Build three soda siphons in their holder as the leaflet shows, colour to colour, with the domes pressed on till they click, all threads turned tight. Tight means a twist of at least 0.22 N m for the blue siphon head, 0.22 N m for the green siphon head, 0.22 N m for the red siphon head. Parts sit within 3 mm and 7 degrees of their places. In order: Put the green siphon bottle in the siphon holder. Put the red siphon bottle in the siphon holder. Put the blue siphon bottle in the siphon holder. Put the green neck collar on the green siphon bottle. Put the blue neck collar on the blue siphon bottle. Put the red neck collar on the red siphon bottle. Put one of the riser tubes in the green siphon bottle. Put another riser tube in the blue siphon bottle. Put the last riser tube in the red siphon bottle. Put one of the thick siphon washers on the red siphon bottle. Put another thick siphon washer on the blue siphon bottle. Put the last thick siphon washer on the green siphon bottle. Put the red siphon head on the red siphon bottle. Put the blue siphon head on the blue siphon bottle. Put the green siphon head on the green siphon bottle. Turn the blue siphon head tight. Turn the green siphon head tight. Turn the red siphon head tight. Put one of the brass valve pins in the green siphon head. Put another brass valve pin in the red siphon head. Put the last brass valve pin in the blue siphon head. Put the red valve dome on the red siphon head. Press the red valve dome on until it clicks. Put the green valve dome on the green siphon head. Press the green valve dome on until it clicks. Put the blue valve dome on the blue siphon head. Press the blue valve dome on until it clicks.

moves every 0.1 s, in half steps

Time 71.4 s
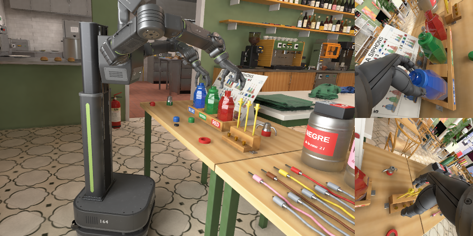C516 R559535503500600500596500472067t513500604i520580606m505579605r492533556l482533550e476477469 L540548601501600500410501544049t514496605i520434605m505434605r492466548l482465543e492490681

R406548437500482500500t500517501i500490501m500493500r500500498l500500499e414558418 L496478500t500502500i500497500m500497500
R408560439500482500500t500501500i500498500m500498500r500500499l501500500e410568423 L502458504t499507500i500489500m500489500r500500502l500501502
R415572446500484500500t500508500i500497500m500496500l500500499e416570438 L510438512t499505500r500499504l500501503
R429578454500486500500t500493499i500503499m500503500l500500501e429566454 L523434529t499502500r500500504
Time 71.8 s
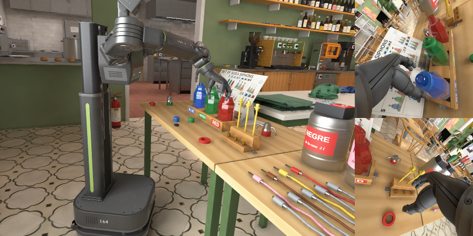C516 R543547493501600500598499483054t513508605i520575606m505575605r492533555l482533549e460489455 L541540602501600501410501544065t513501605i520424605m505424606r492466551l482466546e491488682

R443582464500490502500m500502500e447558469 L545444553t500497500l501502503
R457584473500492502500e465552481 L562462572r500500502
R469588481500494502500e474544485 L568474582r500500502l501501502
R476590485500496500500e490538494 L562482574500500500500
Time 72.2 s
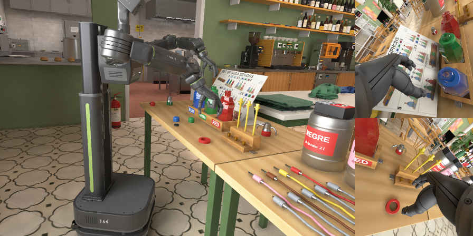C516 R536562488500600500599500488062t512502604i520577605m505577605r492533555l482533550e451499450 L551533614501600500410501544063t513498605i520423605m505423605r492466553l483468548e486487686

R482592492500496500500e502530498 L546486555r500500502
R488586494 L529492537500500500500l500500501
R494570498
R498548498 Ll500499501
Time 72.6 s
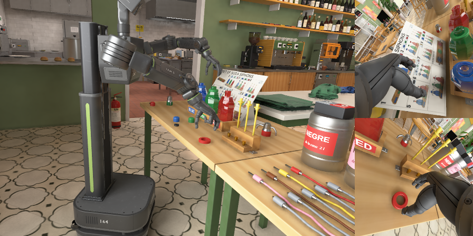C516 R534577487500600500599500489063t512502604i520577605m505577605r492533555l482533550e452504450 L557532620500600500410500544063t513498605i520423605m505423605r492466555l482468549e485488687

R498524502e510516500
hold
hold
R498498500
hold
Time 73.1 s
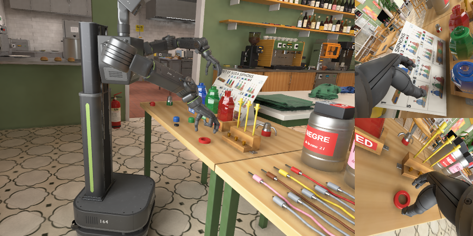C516 R534579487500600500599500489063t512502604i520577605m505577605r492533555l482533550e453506450 L557532620501600500410500544063t513498605i520423605m505423605r492466555l482467550e485488687

hold
hold
R498510500
R500524500
R500540500
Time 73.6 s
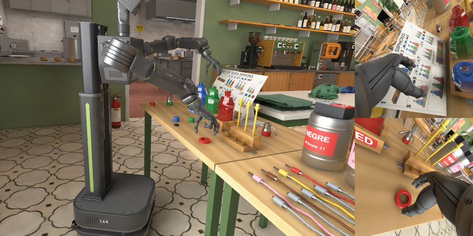C516 R535581487500600500599500489063t512502604i520577605m505577605r492533555l482533550e453506451 L556532620501600500410500544063t513498605i520423605m505423605r492466555l482467550e485488687

R500548502
R498544500
R498536502
R496520500
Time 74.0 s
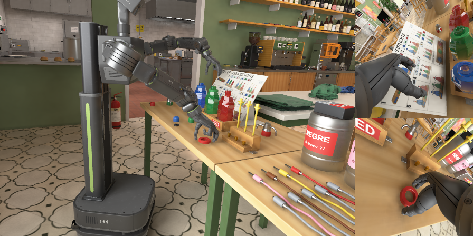C516 R535589487500600500599500489063t512502604i520577605m505577605r492533555l482533550e456509452 L557532620501600500410500544063t513498605i520423605m505423605r492466555l482467550e485488687

R498508500
hold
hold
R498498500t500505500i500495500m500495500
R498496500
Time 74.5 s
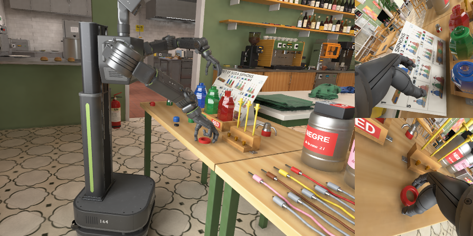C516 R535590487500600500599500489058t513504604i520575605m505575605r492533555l482533550e456509452 L557532620501600500410500544063t513498605i520423605m505423605r492466555l482467550e485488687

Rt500505500i500495500m500495500
Rt500505500i500495500m500495500
Rt500505500i500495500m500495500
Rt500504500i500495500m500495500
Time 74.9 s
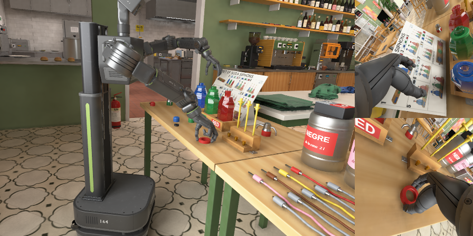C516 R534589487500600500599500489047t513509604i520569605m505568605r492533555l482533550e456509452 L557532620501600500410500544063t513498605i520423605m505423605r492466555l482467550e485488687

Rt500499500i500499500m500495500
Rt500504500i500499500m500499500l500500499
Rt501511499i500496500m500498499r500501499l500500498
Rt501517498i499493500m500495499r500500497l501500498
Rm500493498l501501498
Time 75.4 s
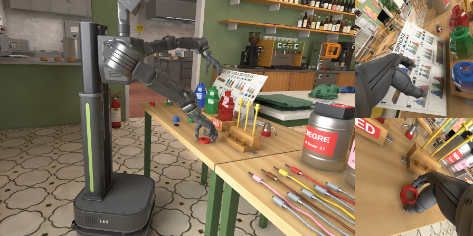C516 R534589487500600500599500489045t513511604i520569606m505568605r492534553l482533549e456509452 L557532620501600500410500544063t513498605i520423605m505423605r492466555l482467550e485488687

R500498502t501516498i499490499m500491498r500500498l501501498
Rr500500498l501500498
Rm500492499r500500498l500500498
Rr500500498l500500498
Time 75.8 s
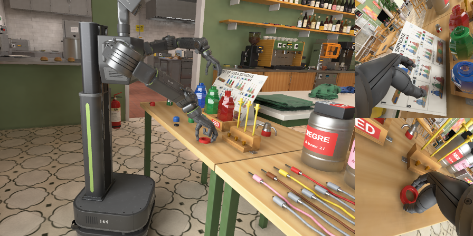C516 R535589487500600500599500489044t513510604i520568605m505567605r492533551l482533546e456509452 L557532620501600500410500544063t513498605i520423605m505423605r492466555l482467550e485488687

hold
Rr500500498l500500498
hold
R498490502
R498472502
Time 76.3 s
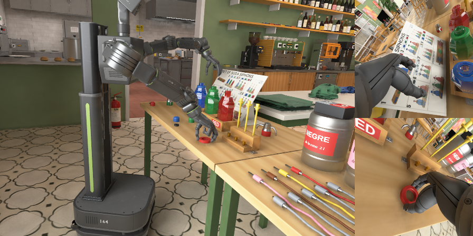C516 R535588487500600500599500489044t513510604i520568605m505567605r492533549l482533544e456509452 L557532620501600500410500544063t513498605i520423605m505423605r492466555l482467550e485488687

R500446504t500516498r500501499l500501499
R504418508
R510398518500498500500e492464498 Le502498498
R515388530500494500500e504462502
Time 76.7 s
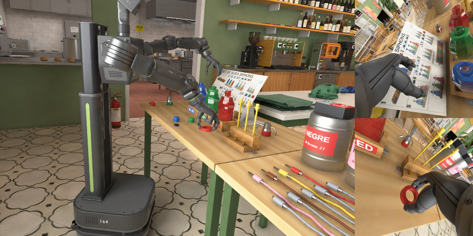C516 R536574489500600500599500489044t512510604i520568605m505567605r492534548l482534543e454505451 L556532620501600500410500544063t513498605i520423605m505423605r492466555l482467550e485488687

R525390547500490500500t501516498r499501499l500501500e524458511
R534398561500488500500
R542408573500486500500
R548420583500484500500
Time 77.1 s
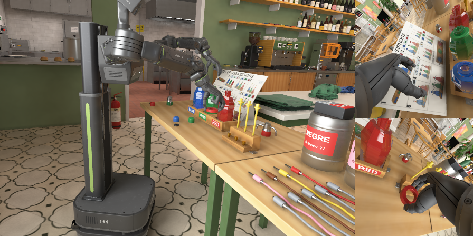C516 R542556500500600500600500497044t512510604i520568605m505567605r491535547l482535543e459498453 L557532620501600500410500544063t513498605i520423605m505423605r492466555l482467550e485488687

R551430591500482500500
R555438598500482500500e581460554
R555442600502482500500e578460560
R555442600502482500500
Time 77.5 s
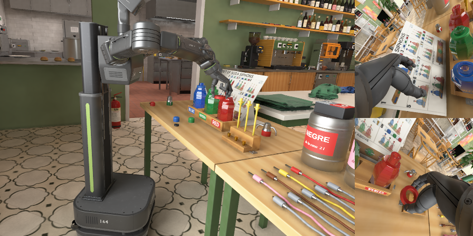C516 R553545517500600500600500508044t512510604i520568605m505567605r491535547l482535543e473491462 L557532620501600500410500544063t513498605i520423605m505423605r492466555l482467550e485488687

R555440598502482498500
R555442596500482498500 L498498500
R552452589500482498500
R544468579500484500500
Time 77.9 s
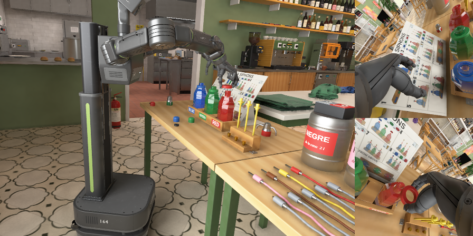C516 R563536534500600500598501519044t512510604i520568605m505567605r491535547l482535543e485486474 L557532621501600500410500544063t513498605i520423605m505423605r492466555l482467550e485488687

R532490559500488500500t502516498r500501500e539494551
R517512532
R506520512
R500516502
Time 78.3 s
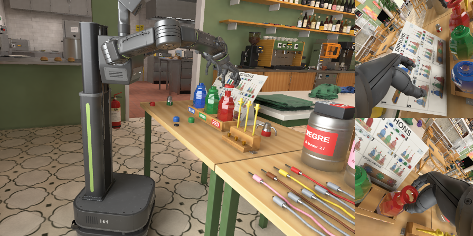C516 R566537540499600500597501523044t513510604i520568605m505567605r491536547l482535543e490486481 L557532621501600500410500544063t513498605i520423605m505423605r492466555l482467550e485488687

hold
R498500500502500498500
hold
hold
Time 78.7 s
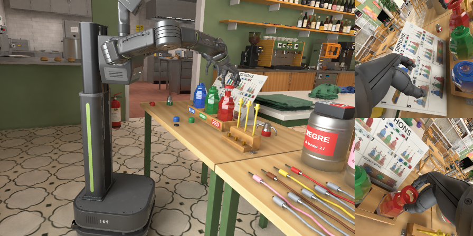C516 R566538540500600500597500523044t513510604i520568605m505567605r491536547l482535543e490487481 L557532621501600500410500544063t513498605i520423605m505423605r492466555l482467550e485488687

hold
R496500498
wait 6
R498498498
hold
hold
hold
R496500498500500502500
R496506498500500504500
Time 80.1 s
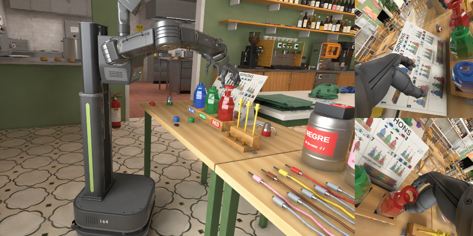C516 R566538540500600500597500523044t513510604i520568605m505567605r491536547l482535543e490487480 L557532621501600500410500544063t513498605i520423605m505423605r492466555l482467550e485488687

R496510498502500506500
R496512498
R498510498
R498510498
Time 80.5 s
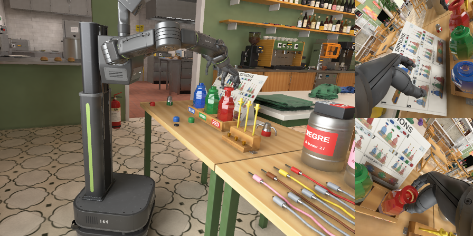C516 R566540540497600501597503523044t513510604i520568605m505567605r491536547l482535543e490488480 L557532621501600500410500544063t513498605i520423605m505423605r492466555l482467550e485488687

R498510498
R498510500
R498512500
R498512500
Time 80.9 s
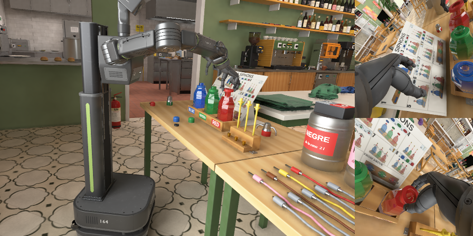C516 R566542540497600501597503523044t513510604i520568605m505567605r491536547l482535543e491489480 L557532621501600500410500544063t513498605i520423605m505423605r492466555l482467550e485488687

R496512498
R496510498
R498510498
R498510500
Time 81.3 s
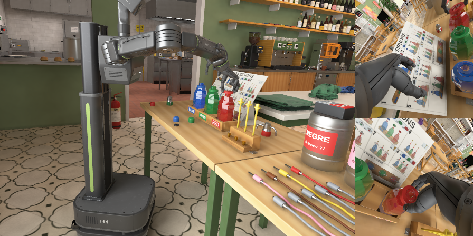C516 R566545540497600501597503523044t513510604i520568605m505567605r491536547l482535543e491490480 L557532621501600500410500544063t513498605i520423605m505423605r492466555l482467550e485488687

R498512500
R498512500
R498512500
R498510498
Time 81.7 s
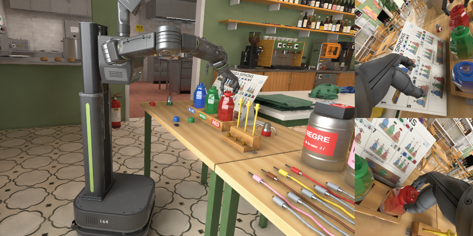C516 R566547540497600501597503523044t513510604i520568605m505567605r491536547l482535543e491491480 L557532621501600500410500544063t513498605i520423605m505423605r492466555l482467550e485488687

R496508498
hold
hold
R498500500
hold
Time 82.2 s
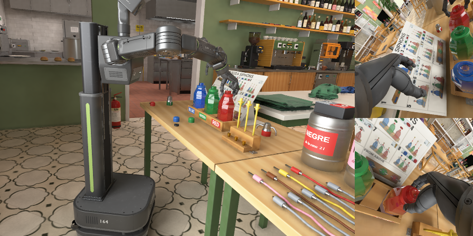C516 R566548540497600501597503523044t513510604i520568605m505567605r491536547l482535543e491492480 L557532621501600500410500544063t513498605i520423605m505423605r492466555l482467550e485488687

hold
Rt500509499i500495499m500496499
R498498498t500501500i500499500m500499500
Rt500499500i500501500m500501500
R498494500t500499500i500502500m500502500
R498482500t500498500i500502500m500502500
R498464498t500498500i500503500m500503500e498480504
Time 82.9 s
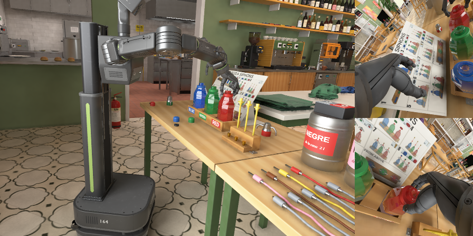C516 R566547540497600501597503523049t513508604i520570605m505569605r491536547l482535543e491491480 L557532621501600500410500544063t513498605i520423605m505423605r492466555l482467550e485488687

R500444484500502500500t500493500i500507500m500508500r500499502l500500501
R505432466500504500500r500497503l501498503
R512442434500510498500r500499505l500499503
R519460404500514498500t500499500l500498504
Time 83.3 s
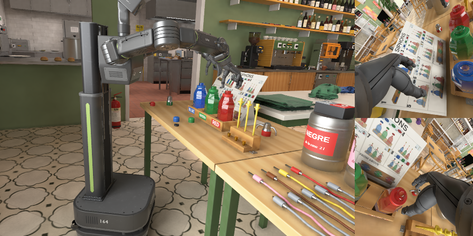C516 R567537534498600501598502521062t513502605i520577605m506577605r491534550l482534546e489487478 L557532621501600500410501544063t513498605i520423605m505423605r492466555l482467550e485488687

R521478385498518498500r500500502l500499503
R523486377498518500500r500500502e475506469
R525488377498518498500l501500501e479502475
R525488377498518498500r500500502l501500501
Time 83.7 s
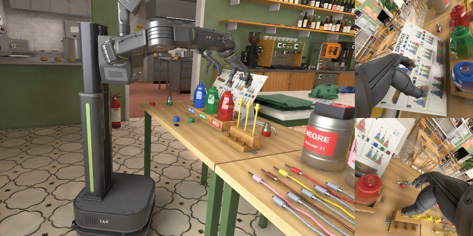C516 R572534513498600501599502510063t513502605i520577605m505577605r491534553l482533549e484488472 L557532620501600500410500544063t513498605i520423605m505423605r492466555l482467550e485488687

R525486379498520498500r500500502l500500501
R523486379498520498500l500500501
R523488377498520498500
R523490379498518498500
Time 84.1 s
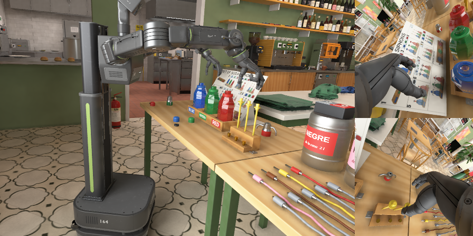C516 R577532491499600500600501498063t513502605i520577605m505577605r492534555l482533550e481490469 L557532620501600500410501544063t513498605i520423605m505423605r492466555l482467550e485488687

R521500393498516498500e508508504
R516512412498514498500
R510524444
R505530472
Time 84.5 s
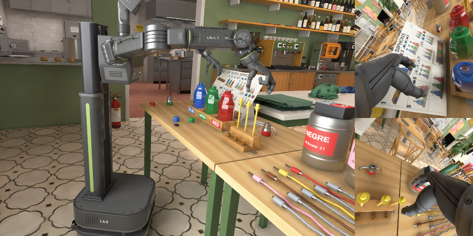C516 R580533474500600500599500490063t513502605i520577605m505577605r492534555l482533550e482492469 L557532620501600500410500544063t513498605i520423605m505423605r492466555l482467550e485488687

R500522492
hold
hold
hold
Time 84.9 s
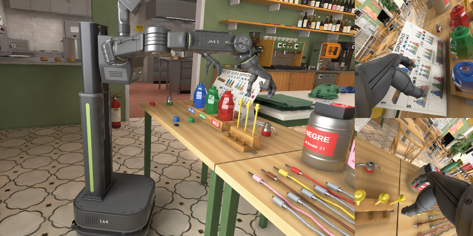C516 R581536473500600500599500489063t513502605i520577605m505577605r492534555l482533550e482493469 L557532620501600500410500544063t513498605i520423605m505423605r492466555l482467550e485488687

R498498500
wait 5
R498498502
R498498504
hold
R496498502
